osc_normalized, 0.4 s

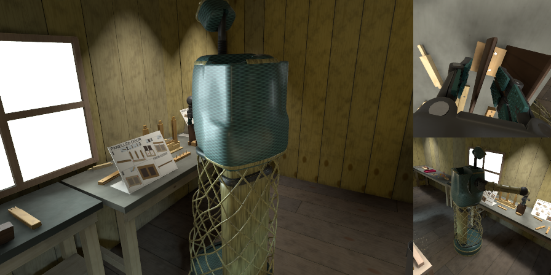R 884 -305 168, 0 0 -100, -93 -37 0, 48. Base. Camera -1017 829 738, 79 -53 -29, -57 -82 -4

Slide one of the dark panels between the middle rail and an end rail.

[0.003, -0.001, -0.003, 0.001, 0.002, 0.015, 1.00, 0.000, 0.000, 0.000]
